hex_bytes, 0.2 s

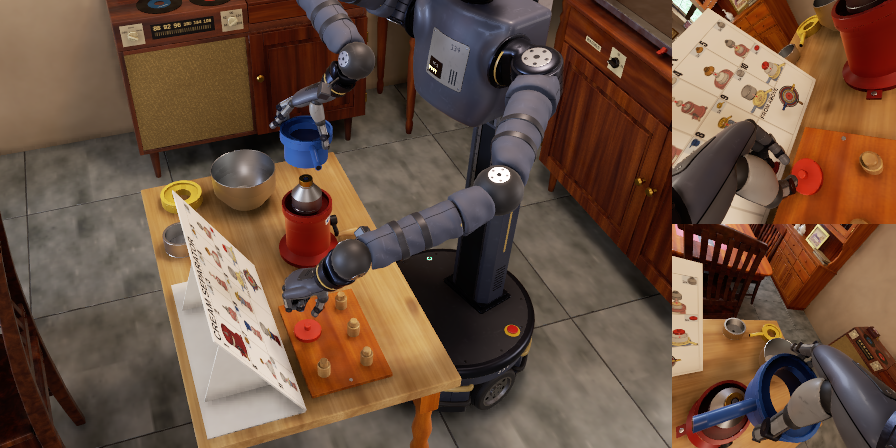R -67 935 1366, -3 100 -6, -89 0 46, 96, tips 23 -4 125, 24 127 113, 3 119 117, -17 116 113, -30 123 86. L -64 1144 1050, 1 100 0, 91 0 -42, 7, tips 15 -30 123, 16 -61 124, 6 -43 73, -10 -40 65, -21 -39 59. Base. Camera 1228, 0 66 75, 100 0 0

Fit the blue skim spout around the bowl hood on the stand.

9A97227C37F08267FB012800800800800800800800800800800800800800800800800800800800800800E427F688782B7F777182980080082780080D82680080081A800800800
